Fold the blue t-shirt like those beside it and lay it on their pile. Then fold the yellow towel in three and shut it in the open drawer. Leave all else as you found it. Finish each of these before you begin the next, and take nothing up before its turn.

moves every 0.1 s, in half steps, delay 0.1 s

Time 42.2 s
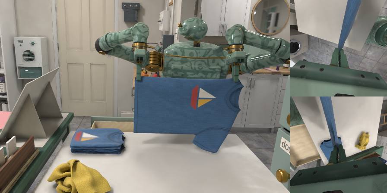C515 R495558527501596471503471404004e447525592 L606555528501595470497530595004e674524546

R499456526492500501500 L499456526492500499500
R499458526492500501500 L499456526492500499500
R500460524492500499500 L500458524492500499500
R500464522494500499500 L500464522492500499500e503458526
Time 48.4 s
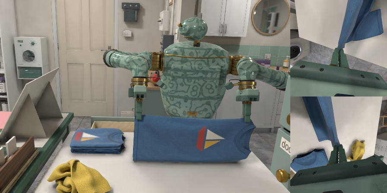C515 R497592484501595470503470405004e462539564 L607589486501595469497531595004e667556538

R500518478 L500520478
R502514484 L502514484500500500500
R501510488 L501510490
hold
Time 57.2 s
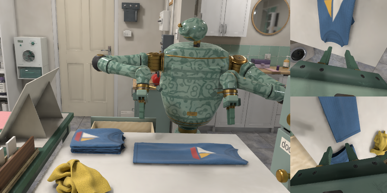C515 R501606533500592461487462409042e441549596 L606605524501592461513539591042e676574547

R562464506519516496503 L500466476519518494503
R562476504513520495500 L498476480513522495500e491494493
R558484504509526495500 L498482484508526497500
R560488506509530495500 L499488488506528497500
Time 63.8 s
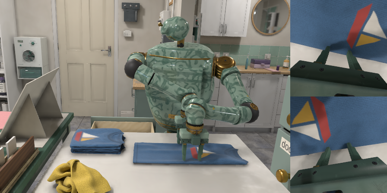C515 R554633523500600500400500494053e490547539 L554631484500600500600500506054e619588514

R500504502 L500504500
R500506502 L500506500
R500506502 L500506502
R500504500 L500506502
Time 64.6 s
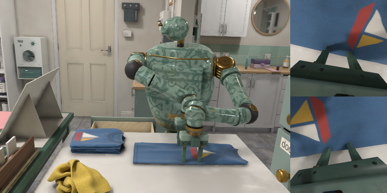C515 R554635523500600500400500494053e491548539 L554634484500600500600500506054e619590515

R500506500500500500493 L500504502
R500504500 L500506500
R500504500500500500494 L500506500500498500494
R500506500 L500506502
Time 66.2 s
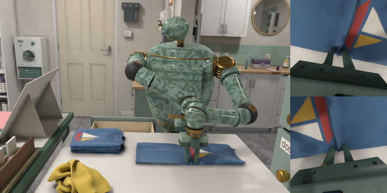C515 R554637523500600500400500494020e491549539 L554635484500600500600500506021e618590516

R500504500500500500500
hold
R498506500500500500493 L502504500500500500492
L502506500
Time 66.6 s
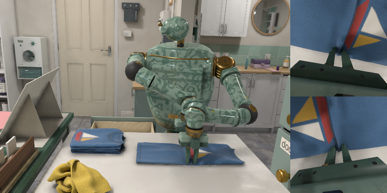C515 R554637523500600500400500494014e491549539 L554635484500600500600500505014e618590516

hold
hold
R498504502500500500493 L502506500500500498493
R498506502500500500493 L502506502500500498493
R500506500
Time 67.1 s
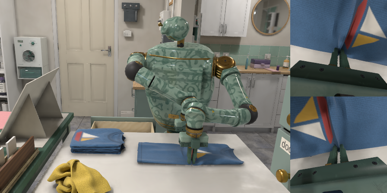C515 R554637523501600499400501494008e491549539 L554635484500600500600500505008e618590515

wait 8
L500508500
hold
L502506502
hold
hold
hold
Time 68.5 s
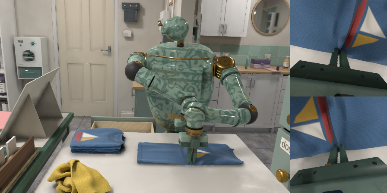C515 R554637523500600499400500494008e491549539 L554635484500600500600500505008e618590515

hold
hold
hold
hold
hold
R500504502
hold
R500506500
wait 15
R500504502
hold
R500506500
hold
hold
hold
hold
hold
hold
hold
hold
hold
hold
hold
R500500500 L500500500
hold
hold
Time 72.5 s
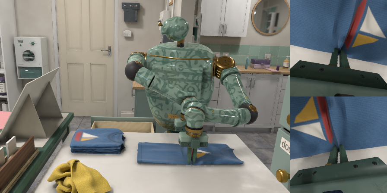C515 R554636523500600500400500494008e491549539 L554635484500600500600500506007e618590515

hold
hold
R500500500 L500500500
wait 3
R500500502500500500497
hold
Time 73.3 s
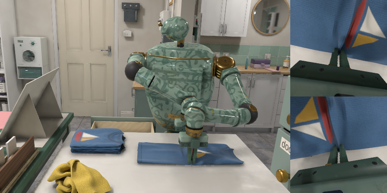C515 R554636523500600500400500494007e491549539 L554635484500600500600500506007e618590515

R500500500
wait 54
R500502502
hold
hold
R500500502 L500498500
R500496502 L500494502
R500484502 L500484502
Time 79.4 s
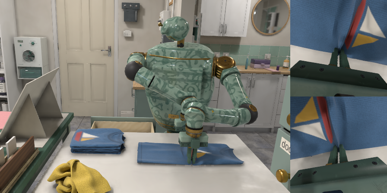C515 R554636523501600500400500494007e491549539 L554635484500600500600500506007e618590515

R500474502502500502500 L500474500
R500464502 L500464498
R500460502 L502460500
R500458502 L500458500
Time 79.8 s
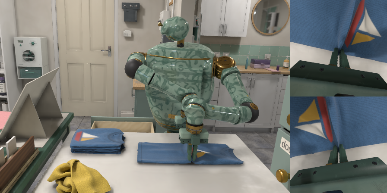C515 R554632523500600500400500494007e490546539 L554630484500600500600500506007e619587514

R500460502 L500460502
R500458502 L500458500
R500458502 L502458500500502500500
R500460502 L500458500
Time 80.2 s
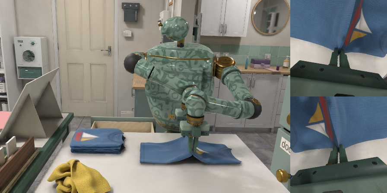C515 R554623523500600500400500494007e489540540 L554622484500600500600500506007e620581511

R502458502 L500458502
R500458502500502502500 L500458500
R500458502 L500458500
R502460502 L500458500
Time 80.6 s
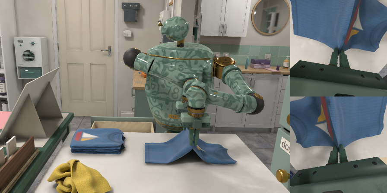C515 R554614523500600500400500494007e489534541 L554613484500600500600500505007e620575508

R500460502 L500458502
R500458500 L500456500
R500458502 L500456500
R500460502 L500458500e499474494
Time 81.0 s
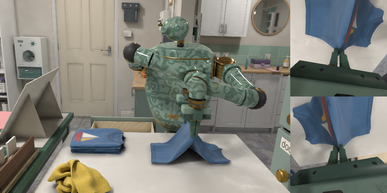C515 R554606523499600500400499495007e488528542 L554604484500600500600500505007e620568506

R502458502 L500458500e499476494
R502458502 L500458502
R500458500 L500458500
R500460502 L500458500
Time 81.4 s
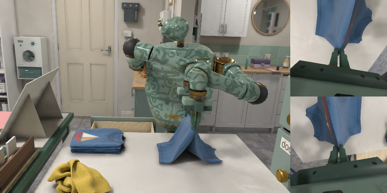C515 R554597523499600500400499495007e488523544 L554596484500600500600500505007e620562504

R500460502 L500458502
R502458502 L500458502
R502458500 L500458500
R500458500 L500458500e502454498
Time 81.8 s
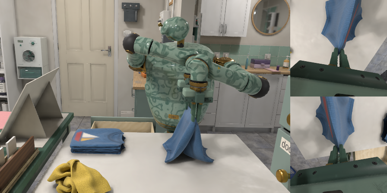C515 R554588523500600500400500495007e487518546 L554587484500600500600500505007e620555503

R500458502 L500458500
R500458502 L500456500
R500458502 L500458502
R502460502 L500458502
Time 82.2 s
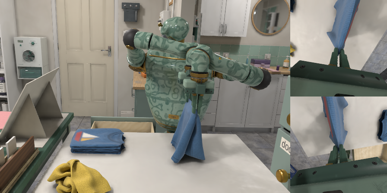C515 R554580523500600500400500495007e488513548 L554578484500600500600500505007e620546503

R502460502 L500458500
R500458502 L500458500e501454506
R500458502 L500460500
R502462502 L500460502
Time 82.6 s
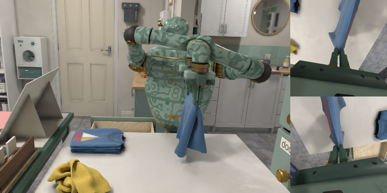C515 R554571523500600500400500495007e488508551 L554570484500600500600500505007e619538504

R502468502 L500466502
R500476500 L502476500
R500482500 L500482500
L500490500
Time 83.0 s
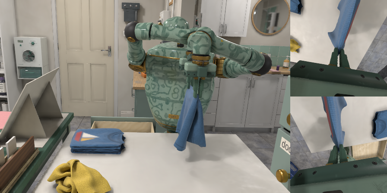C515 R554564523500600500400500495007e489505553 L554563484500600500600500505007e619531505

hold
hold
hold
hold
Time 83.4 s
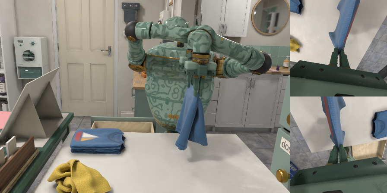C515 R554563523500600500400500495007e489505553 L554562484500600500600500505007e619531505

hold
hold
hold
hold
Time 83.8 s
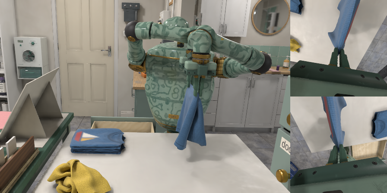C515 R554563523500600500400500495007e489505553 L554562484500600500600500505007e619531505

hold
hold
R500498502
B500500495
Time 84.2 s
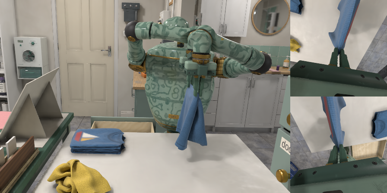C515 R554563523500600500400500495007e489505553 L554562484500600500600500505007e619531505

B501500484
B501501472
B502501460
B502501449
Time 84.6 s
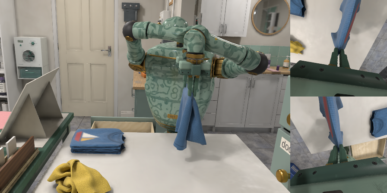C515 R547563523500600500400500502007e484505558 L544562484500600500600500497007e610531500

B503502440
B503502433
B503502426
B504502422
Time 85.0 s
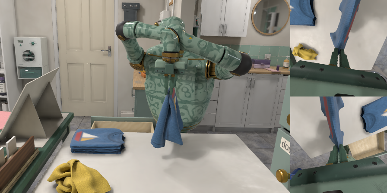C515 R532563525500600500402500518007e477505567 L522562487500600500598500481007e594531493

B504502421
B504502420
B503502422
B503502426
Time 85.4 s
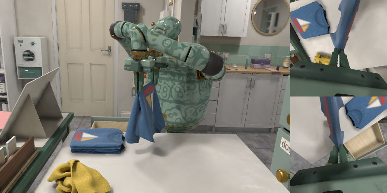C515 R511563531500600500408500540006e467505585 L493562496500600500591500459007e564531487

B503502433
B503502441
B502501451
B502501461
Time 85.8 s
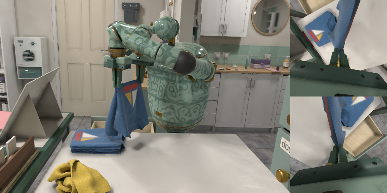C515 R496563540500600500418500557006e463505602 L472562509500600500582500443007e538531486

B501501473
B501500486
hold
hold
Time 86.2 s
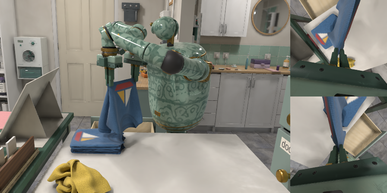C515 R491563544500600500422500562006e462505610 L465562515500600500578500437007e527531488

hold
hold
hold
hold
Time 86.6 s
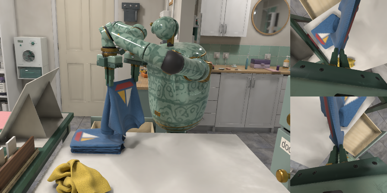C515 R491563544500600500421500562006e462505610 L465562515500600500578500437007e527531488

hold
hold
hold
hold
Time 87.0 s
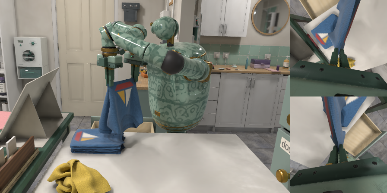C515 R491563544500600500421500562006e462505610 L465562515500600500578500438007e527531488

hold
hold
hold
hold
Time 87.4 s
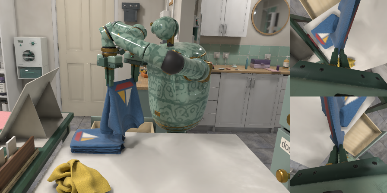C515 R491563544500600500421500562006e462505610 L465562515500600500578500438007e527531488

hold
hold
hold
hold
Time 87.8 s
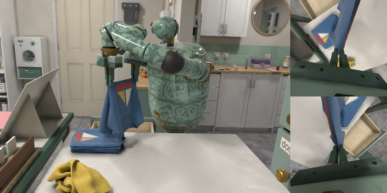C515 R491563544500600500421500562006e462505610 L465562515500600500578500438007e527531488

hold
R500500502500498500500 L504498498500498500500
R500500502500494500500 L508498497500494502500
R502498504502490502500 L515500493502490502500
R501498506502488502500 L517500492502486502500
